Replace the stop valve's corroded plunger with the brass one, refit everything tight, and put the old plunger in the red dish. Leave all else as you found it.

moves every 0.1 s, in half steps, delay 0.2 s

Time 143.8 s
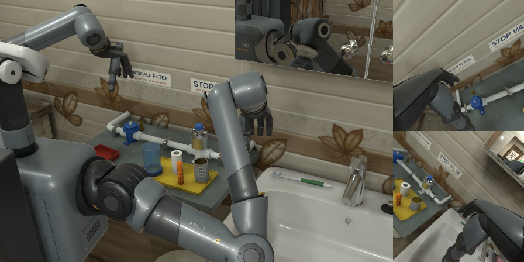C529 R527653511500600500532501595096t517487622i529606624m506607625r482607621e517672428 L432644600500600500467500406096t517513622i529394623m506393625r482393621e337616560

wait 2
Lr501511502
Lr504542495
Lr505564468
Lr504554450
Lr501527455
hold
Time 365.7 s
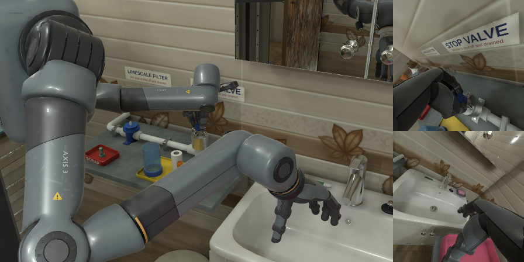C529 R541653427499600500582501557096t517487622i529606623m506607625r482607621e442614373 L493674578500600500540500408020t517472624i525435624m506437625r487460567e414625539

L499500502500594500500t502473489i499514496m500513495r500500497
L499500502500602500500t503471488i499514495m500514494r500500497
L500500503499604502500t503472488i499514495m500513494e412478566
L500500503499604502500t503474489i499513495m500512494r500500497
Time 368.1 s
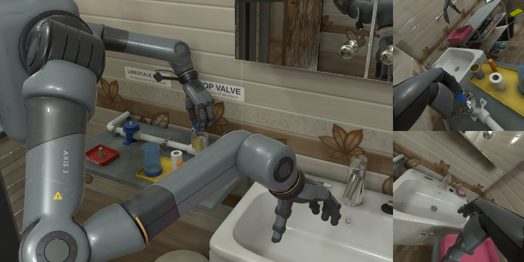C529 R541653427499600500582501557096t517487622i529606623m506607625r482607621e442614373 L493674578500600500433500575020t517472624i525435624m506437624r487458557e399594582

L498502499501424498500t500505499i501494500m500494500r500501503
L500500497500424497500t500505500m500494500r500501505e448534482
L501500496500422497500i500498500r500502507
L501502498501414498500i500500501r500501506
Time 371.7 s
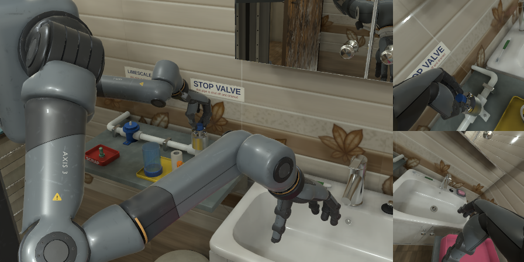C529 R541653427499600500582501557096t517487622i529606623m506607625r482607621e442614373 L493674578499600501417500444016t517470623i525437624m506438623r487460559e384620562

L502500501497590500500t503478493i499512497m500509497r500499499
L500500503497582500500t503480494i499510497m500508497r500498499
L502500504499578502500t503482494m500507497
L502500504499576502500t502485495i499508497m500506497e552466518
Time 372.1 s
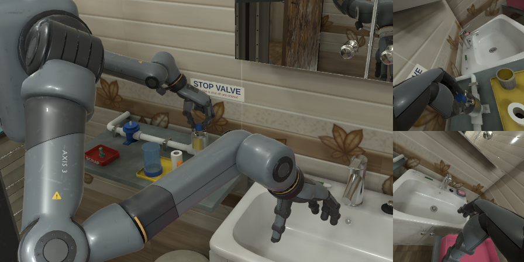C529 R541653427499600500582501557096t517487622i529606623m506607625r482607621e442614373 L493674578500600501401500513016t517470623i525438625m506438624r487458557e383602579

L502500504499580502500t501486496m500505498
L502500501499588502500t500485496
L503498500497568500500t501481494i499511496m500507497
L503498500497530500500t501479493i499512496m500508496
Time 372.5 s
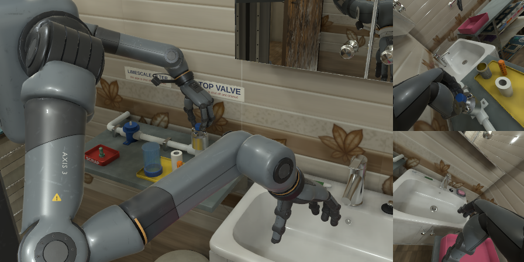C529 R541653427499600500583501556096t517487622i529606623m506607625r482607621e442614373 L493674578501600501433499574017t518470623i525437625m506438624r486457556e397594583

Lm500508497
hold
Lt501481494i499510497m500507498
L503498500t501485496i499508498m500505498
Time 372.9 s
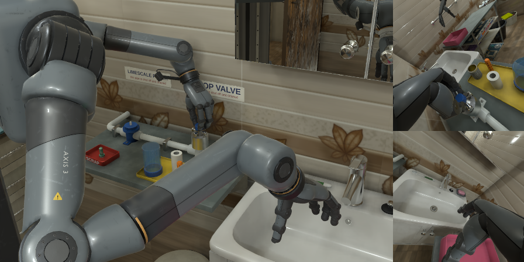C529 R541653427499600500583501557096t517487622i529606623m506607625r482607621e442614373 L493674578501600500443500582016t517470623i525437624m506438623r486457556e401594582

hold
L506498499m500506498
Lt501483495i499510497m500507497
Lt501481494
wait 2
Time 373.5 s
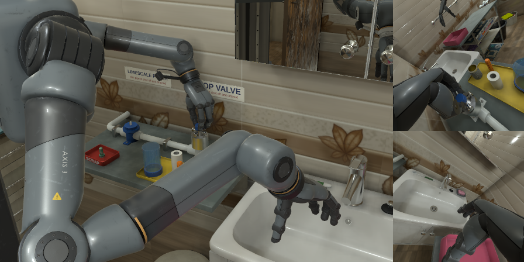C529 R541653427499600500582501557096t517487622i529606623m506607625r482607621e442614373 L493674578500600500443500582017t517471623i525437625m506438624r486457556e401594582

L503498500500498500500t501487496i499507498m500505498
L504498501500494500500t500496499i500502499m500501499
L504498501500478500500t500501500i500499500m500499500
L503498500500460500500t500501500i500498500m500498500
L502500501501442498500t500501500i500498500m500498500
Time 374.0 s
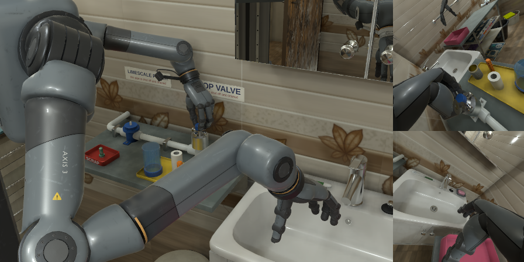C529 R541653427499600500582501557096t517487622i529606623m506607625r482607621e442614373 L493674578500600500437500577019t517472624i525436625m506438624r486457556e399594582

L499502502501430498500t500501500i500498500m500497500
L498500499500426500500t500505500i501493500m500493501r500501502e447508499
L500500497498426499500t500506500r500502506
R500500500 L500500497500426497500t500504500i500496500m500495501r500503506
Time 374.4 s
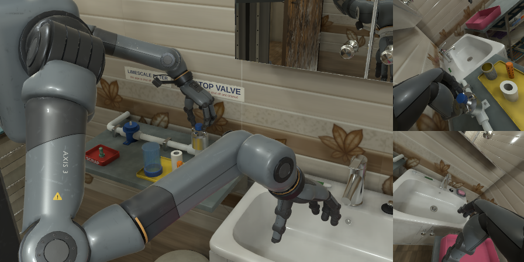C529 R541653427499600500583501556096t517487622i529606623m506607625r482607621e442614373 L493674578499600501410499544023t517474624i525434625m506435624r486457556e392593584

L500500497501420498500t500501500r500502507
L500502497501406498500r500501505
L500500500501396498500m500499500
L500500503503394500500r500500502
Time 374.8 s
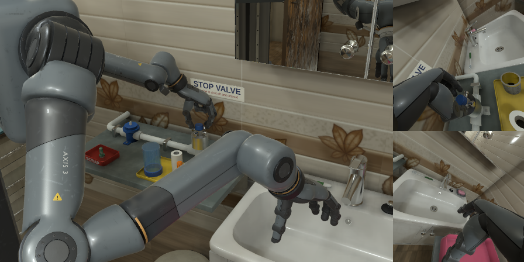C529 R541653427499600500583501556096t517487622i529606623m506607625r482607621e442614373 L493674578499600500401499486033t517478624i526429625m506430625r487460564e383602579

R501500498 L502502501503392500500
L500502500503392500500
L497502500502394501500e579538432
L497502500502394501500
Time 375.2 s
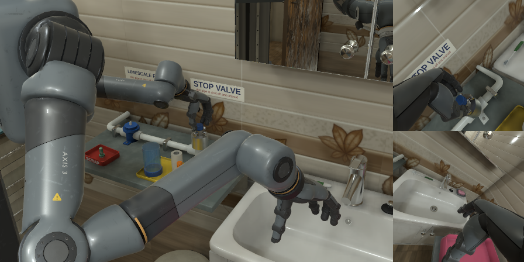C529 R541653427499600500583501556096t517487622i529606623m506607625r482607621e442614373 L493674578501600500450500413033t517478624i526429625m506429625r487460566e390623558

L499500502502392501500
L498500499500392503500
L498502496500414503500e588484460
L499502494500456503500
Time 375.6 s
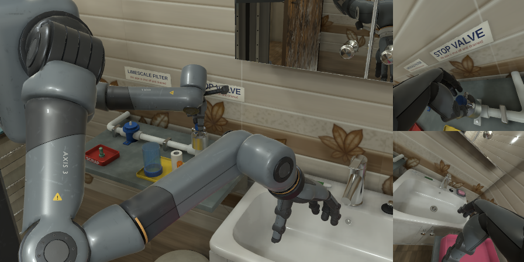C529 R541653427499600500583501557096t517487622i529606623m506607625r482607621e442614373 L493674579501600500519500402033t517478624i526429625m506429625r487460566e404626547

hold
hold
hold
hold
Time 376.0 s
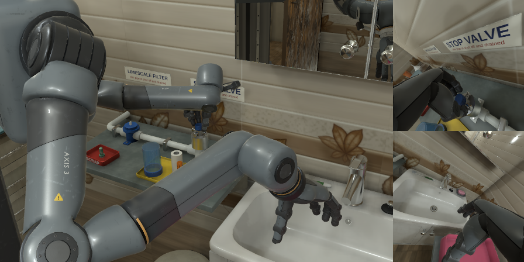C529 R541653427499600500583501556096t517487622i529606623m506607625r482607621e442614373 L493674578500600500547500412033t517478624i526429625m506429625r487460566e416624542

hold
L498502499
hold
hold
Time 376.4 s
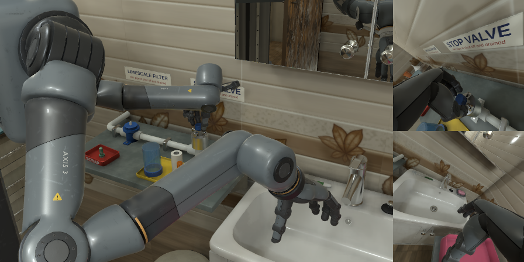C529 R541653427499600500583501557096t517487622i529606623m506607625r482607621e442614373 L493674578500600500547500412033t517478624i526429625m506429625r487460566e416624541

hold
hold
Lt500497500i500503500m500503500
L500500500500502500500t500494500i499505500m500505500
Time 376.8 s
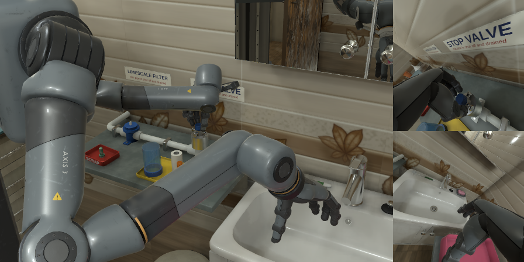C529 R541653427499600500582501557096t517487622i529606623m506607625r482607621e442614373 L493674578500600500547500411033t517478624i526429625m506429625r487460566e415624541

L500500500500504500500i499505500m500505500
Lt500495500i499506500m500505500
L499498502500504500500t500496500i500505500m500505500
L499498502500508500500t500496500
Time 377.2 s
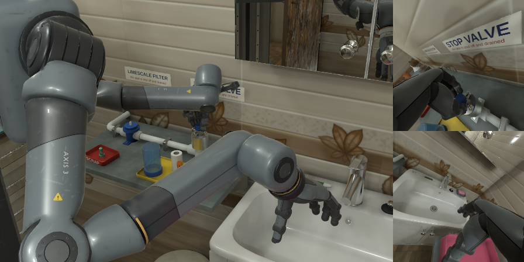C529 R541653427499600500583501557096t517487622i529606623m506607625r482607621e442614373 L493674578500600500545500411023t517473624i525434625m506433625r487460566e415625542

L500500500500524500500t500491497i500504498m500504498r500500499
L500500500500546500500t501483494i499508497m500506496r500500497
L500500500500574500500t501482494m500507496
L499500502500594500500i499509497r500500497e411500554
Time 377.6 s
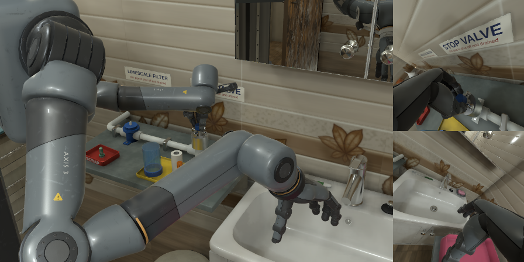C529 R541653427499600500583501557096t517487622i529606623m506607625r482607621e442614373 L493674578499600500532500405018t517471624i525436625m506437625r487460566e412625543

L499498502500602500500t503477492i499512496m500510496r500500497
L499498502499604502500t503474490i499513496m500512495r500500497
L500498503499604502500t504472489i499514495r500500497e424460567
L502498501498604499500r500500497
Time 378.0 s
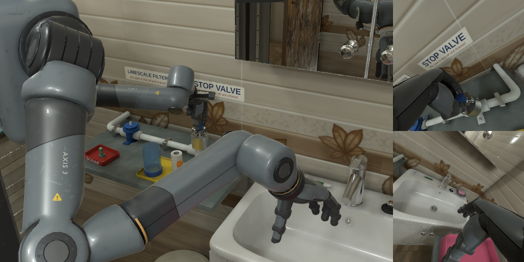C529 R541653427499600500583501557096t517487622i529606623m506607625r482607621e442614373 L493674578499600501463500407017t517470623i525437624m506437624r487460562e395625553

L502498501498604499500t503473490i499513496
L502498501498602499500t503475490i499512496m500510496r500499498
L502498501497594500500t503476491i499511496m500509496
L502498501497586500500t503478492r500499499
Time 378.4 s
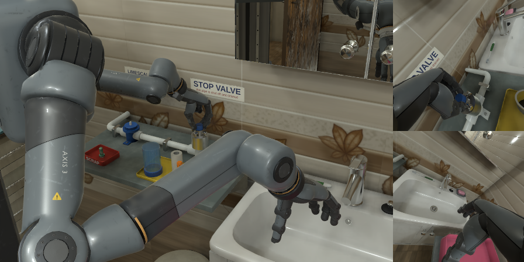C529 R541653427499600500582501557096t517487622i529606623m506607625r482607621e442614373 L493675578500600501408500462016t517470623i525437624m506438624r487460559e382615568

L502498504499582502500t503480493i499510497m500508497r500499499
L502498504500576500500i499509497r500499499
L502498504500572500500r500499499
L502498504499578502500m500507497r500499499
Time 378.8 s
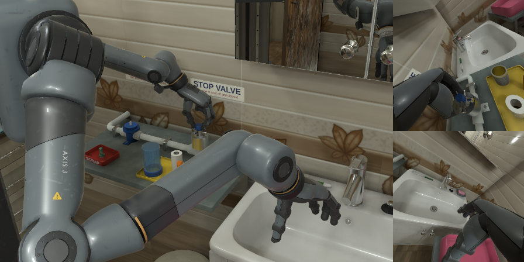C529 R541653427499600500583501557096t517487622i529606623m506607625r482607621e442614373 L493675578500600501406500533016t517470623i525437624m506438624r487458557e387594584

L503498502498586503500i499511497m500508497
L506496499497574500500t502479493
L504496498497538500500t503478492i499512496m500509496
L504496498
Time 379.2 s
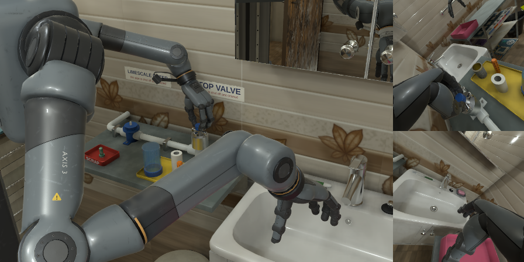C529 R541653427499600500583501556096t517487622i529606623m506607625r482607621e442614373 L492675578500600501435500576016t517470623i525436624m506438624r486457556e397592584

L504496498500502500500t502479493m500508497
Li499511497
hold
L503496500500498500500t501488496i500506498m500504498
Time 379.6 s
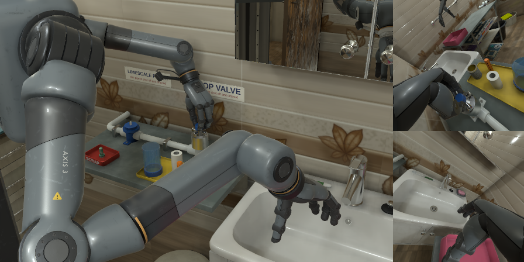C529 R541653427499600500582501557096t517487622i529606623m506607625r482607621e442614373 L493675578501600500443501582016t518470623i525437624m506438624r486457556e401593582

L503496500500496500500t500499500i500501500m500501500
L503496500500488500500t500501500i500499500m500499500
L503498500500472500500t500501500i500498500m500498500
L502500501502454501500t500501500i500498500m500497500
L499500502502438501500i500497500m500497500
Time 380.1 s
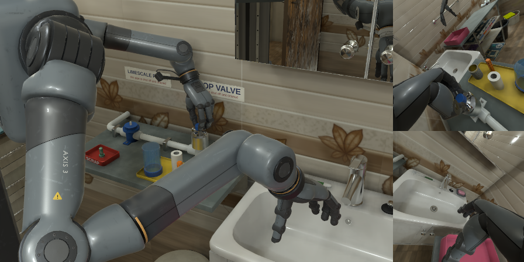C529 R541653427499600500582501557096t517487622i529606623m506607625r482607621e442614373 L493674578501600500440501580019t517472624i525436625m506438624r486457556e400593583

L497500500500430500500t500504499i501494500m500494500r500501503
L498500499500428497500t500504500m500494500r500501505e450510499
L498500496500428497500i500497500r500500506
L498500496500428497500i500499500r500501506
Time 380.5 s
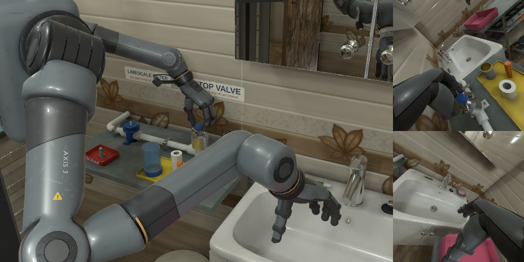C529 R541653427499600500583501556096t517487622i529606623m506607625r482607621e442614373 L493674578499600501412499547025t517474624i525432625m506434624r486458557e391591585

L500502497501418498500r500501505
L501502498500404500500r500501504
L502502501501396498500m500500501
L500502503503394500500
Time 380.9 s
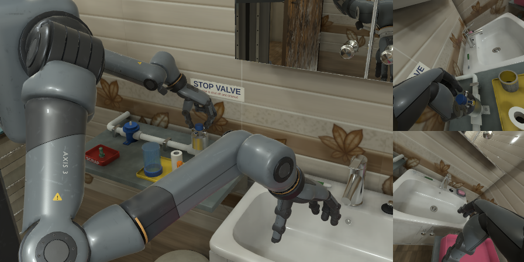C529 R541653427499600500583501556096t517487622i529606623m506607625r482607621e442614373 L493674578500600500400500491032t517478624i526429624m506429624r487459564e382602579

L498502503502392501500
L499502502502392501500e566552430
L499502502502392501500
L497500500502392501500
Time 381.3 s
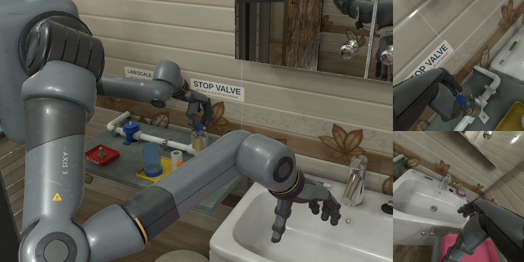C529 R541653427499600500583501557096t517487622i529606623m506607625r482607621e442614373 L493674578501600499437500423033t517478624i526429624m506429625r487459566e386620562

L496502499500392503500e600508439
L498500499500394503500
L498500496500422503500
L497502495500466503500
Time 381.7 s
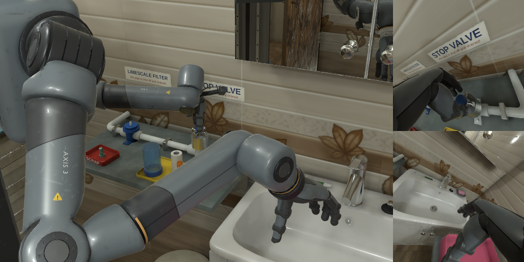C529 R541653427499600500583501556096t517487622i529606623m506607625r482607621e442614373 L493674578501600500513499401032t517478624i526429624m506429625r487459566e405626548

L496502499500492503500
hold
Lt500499500m500501500
Lt500495500i500504500m500506500
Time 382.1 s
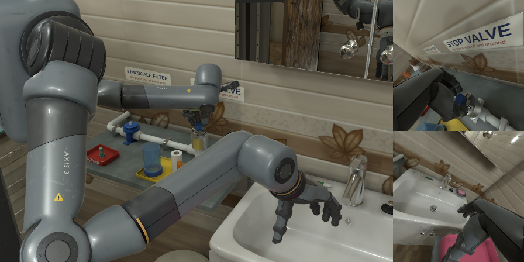C529 R541653427499600500583501556096t517487622i529606623m506607625r482607621e442614373 L493674578500600500546500411032t517478624i526429624m506429625r487459566e415624543

hold
L500500500500502500500t500495500i500504500m500506500
L497500500500504500500t500496500i500504500m500505500
L497500500500504500500t500496500i500504500
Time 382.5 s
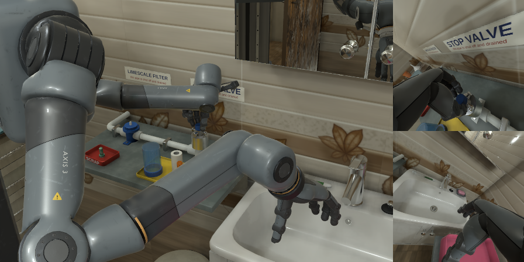C529 R541653427499600500583501557096t517487622i529606623m506607625r482607621e442614373 L493674578500600500546500411026t517474624i525432625m506433625r487459566e415624543

L497500500500504500500t500501500i500504500
L500500500500518500500t500493498i500502499m500504498
L500500500499538502500t501481494i499507498m500509496r500500498
L500500500499562502500t503471489i499512495m500513493r500500497
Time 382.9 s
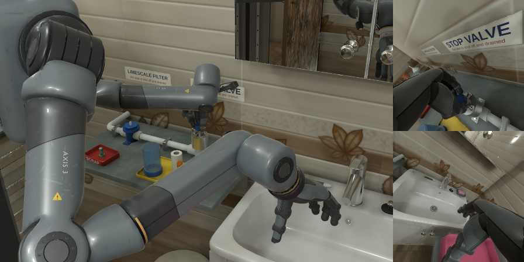C529 R541653427499600500583501557096t517487622i529606623m506607625r482607621e442614373 L492674578500600500544500410020t517473624i525435625m506437625r487459566e414624543

L499500502500586500500t502473490i499512496m500512494e418500552
L499500502500600500500i499513496m500513494r500500497
L500500503500604500500r500500497
L502500501500604500500e419464566
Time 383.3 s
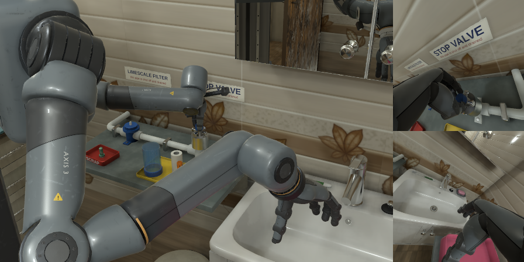C529 R541653427499600500582501557096t517487622i529606623m506607625r482607621e442614373 L492674578499600500499500400016t517470623i525436624m506439624r487459564e402625550

L500500500500604500500t503476491i499511496m500512495r500500497
L502500501497604500500t503478492i499510497m500511495
L502500501497604500500t503479493m500511496r500499497
L501500498497598500500t502480494i499509498m500510496e493416573
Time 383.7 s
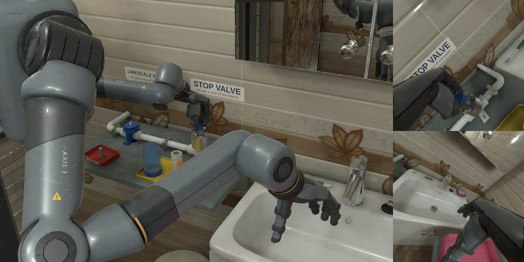C529 R541653427499600500582501557096t517487622i529606623m506607625r482607621e442614373 L492674578499600501428501430016t517470623i525436624m506439624r487459561e385618564

L501500498497588500500t502481494i499509497r500499498
L502500501497582500500t502482494r500499498
L502500501500576500500i499508497m500509496
L500500503500572500500t502483495
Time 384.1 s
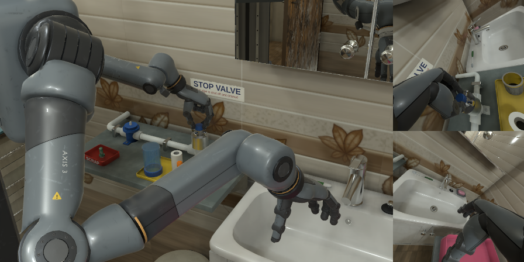C529 R541653428499600500582501557096t517487622i529606623m506607625r482607621e442614373 L493674578500600501400500498016t517470623i525436624m506438625r487458558e382601579

L500500503500572503500t502481494
L500500500500580503500t502479493i499510497m500510496
L501500498499584502500
R500500503 L501498498497558500500t502479493i499511497
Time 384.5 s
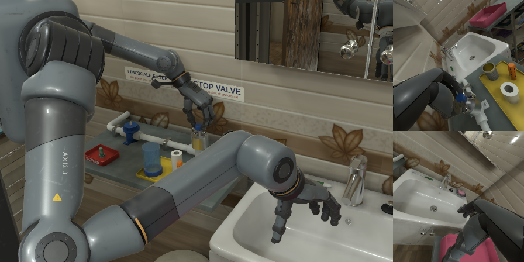C529 R541653427499600500583501556096t517487622i529606623m506607625r482607621e442614373 L493675578500600501415500552016t517470623i525436624m506439624r486457556e393589586

hold
L500498497499504502500
Lt501481494i499510497
Lt501488497i500506499m500506498
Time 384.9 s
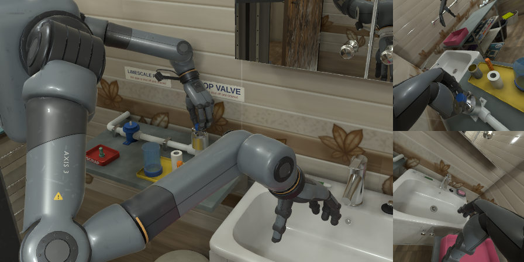C529 R541653428499600500583501556096t517487622i529606623m506607625r482607621e442614373 L493674578501600500443501582016t518470623i525436624m506439624r486457556e401591583

Lt500495499i500502499m500503499
L500500497500496500500t501500500i500499500m500499500
R500500497 L498500499500480500500t500501500
L500500500500464500500i500498500m500498500
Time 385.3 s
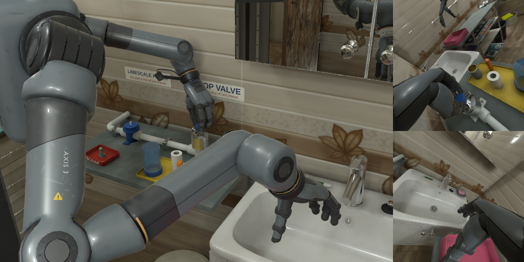C529 R541653428499600500582501557096t517487622i529606623m506607625r482607621e442614373 L493674578501600500443501582017t517471623i525436624m506439625r486457556e402591583

L499502502502448501500t500501500i500497500m500498500
L499502502502436501500t501503500i500495500m500495500r500500501
L498500499501432498500t500506500i501494501m500492500r500501505e451500504
L498498499500432497500t500504500i500496501r500503506
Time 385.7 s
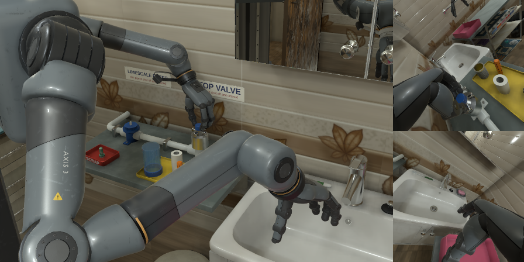C529 R541653427499600500583501556096t517487622i529606623m506607625r482607621e442614373 L493675578499600500420499560022t517473624i525433624m506436625r486457556e394590585

L500500497500432497500i500499500r500502507
L500500497501432498500r500501505
L502502497501422498500r500500504
L503500500501406498500
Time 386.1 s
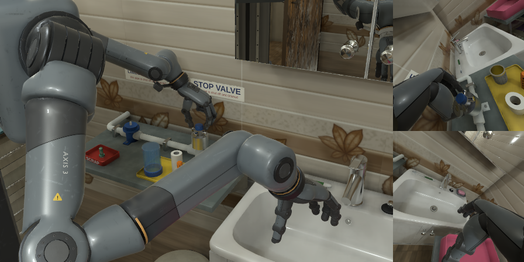C529 R541653427499600500583501557096t517487622i529606623m506607625r482607621e442614373 L493674578500600500401500512032t517477624i526429625m506429625r487460563e384596583

R500500500 L500500503501394498500r500500502
L499500502501392498500
L499500502503392500500
L500502503502392501500e567552431
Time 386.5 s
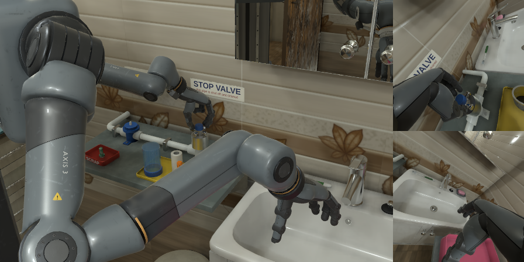C529 R541653427499600500583501556096t517487622i529606623m506607625r482607621e442614373 L493674578500600499412500452032t517477624i526429624m506429625r487460566e382611572

L499502502502392501500
L499500502502394501500
L500500500502394501500e600510439
L498500499500394503500
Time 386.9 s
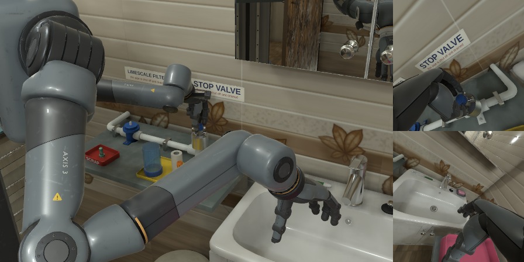C529 R541653427499600500583501556096t517487622i529606623m506607625r482607621e442614373 L493674578501600499475500403032t517477624i526429624m506429625r487460567e395623556

L497500498500426503500
L498502496500470503500
hold
hold
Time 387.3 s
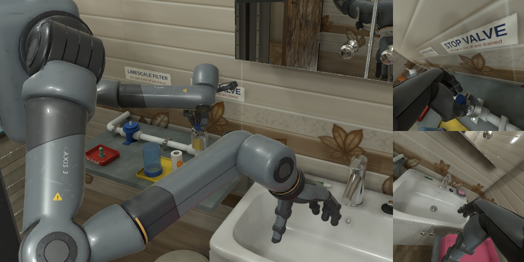C529 R541653427499600500583501556096t517487622i529606623m506607625r482607621e442614373 L493674578501600500544500410032t517477624i526429624m506429625r487460567e414624544

hold
hold
Lt500496500i500503500m500505500
L500500500500502500500t500495500i499509500m500506500
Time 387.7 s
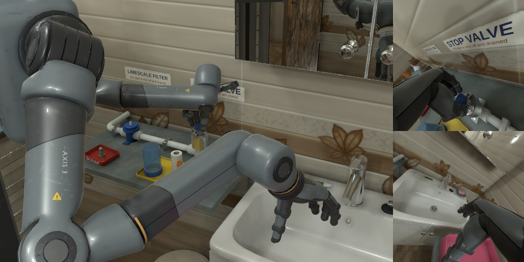C529 R541653427499600500583501556096t517487622i529606623m506607625r482607621e442614373 L492674578500600500546500411032t517477624i526429624m506429625r487460567e415624544

Li500504500
L499500502500502500500t500496500i500505500m500506500
L500498500500504500500t500499500i500503500
L500498500500510500500t501489497i500506499m500505498r500500499
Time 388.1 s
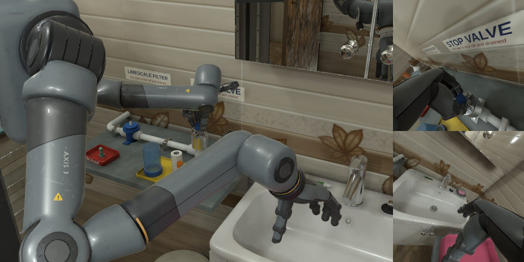C529 R541653427499600500583501557096t517487622i529606623m506607625r482607621e442614373 L492675578500600500546500411023t517474624i525435625m506434625r487460567e414624544

L500500500499526502500t502477492i499511496m500509495r500500497
L500500500499546502500t503469488i499515494m500512493
L499500502500572500500t502473489r500500497e430502544
L499498502500594500500t503471488i499517494m500513494r500500497
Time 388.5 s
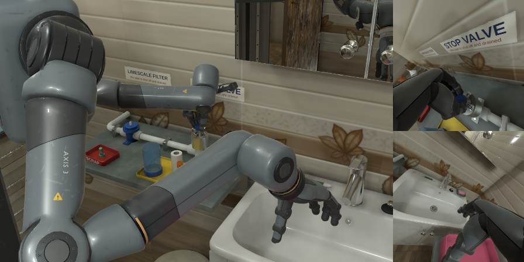C529 R541653427499600500582501557096t517487622i529606623m506607625r482607621e442614373 L493675578499600500536500407017t517471623i525436625m506438624r487460566e412624545

L499498502500602500500i499516495m500513495r500500497
L499498502500604500500t503472489r500500497e415470565
L500498500500604500500t503473490i499515495m500511495r500500497
L502498501498604499500t503476491i499514495m500510495
